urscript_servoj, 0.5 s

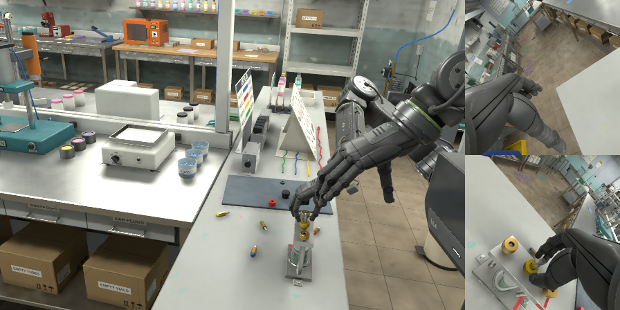R joints 128 35 -120 128 71 -67 96, 461 -88 159, 0 0 -100, 100 0 0, 25, tips 12 19 105, 20 57 106, 5 57 105, -8 34 51, -18 34 46. L joints 165 46 -133 84 117 -80 26, 486 301 455, 0 0 -100, -100 0 0, 81, tips 13 10 103, 18 -89 104, 3 -90 105, -11 -90 102, -24 -88 86. Torso joints 683. Base. Camera 665 771 719, 0 -91 -41, -100 -3 5
servoj([2.2350, 0.6158, -2.0934, 2.2325, 1.2460, -1.1644, 1.6768]) # right
rq_move(176) # right
set_thumb([0.012, 0.019, 0.105]) # right
set_index([0.020, 0.057, 0.106]) # right
set_middle([0.005, 0.057, 0.105]) # right
set_ring([-0.008, 0.034, 0.051]) # right
set_little([-0.018, 0.034, 0.046]) # right
servoj([2.8852, 0.8026, -2.3279, 1.4740, 2.0447, -1.3975, 0.4552]) # left
rq_move(0) # left
set_thumb([0.013, 0.010, 0.103]) # left
set_index([0.018, -0.089, 0.104]) # left
set_middle([0.003, -0.090, 0.105]) # left
set_ring([-0.011, -0.090, 0.102]) # left
set_little([-0.024, -0.088, 0.086]) # left
set_torso([0.683])
set_base([0.000, 0.000, 0.0000])

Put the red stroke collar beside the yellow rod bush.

servoj([2.3283, 0.9727, -2.1947, 2.2110, 1.2823, -1.1102, 1.2827]) # right
rq_move(145) # right
set_thumb([0.012, 0.015, 0.105]) # right
set_index([0.020, 0.063, 0.106]) # right
set_middle([0.005, 0.062, 0.105]) # right
set_ring([-0.008, 0.034, 0.055]) # right
set_little([-0.018, 0.033, 0.049]) # right
servoj([2.8845, 0.8049, -2.3292, 1.4781, 2.0427, -1.3947, 0.4567]) # left
set_torso([0.685])
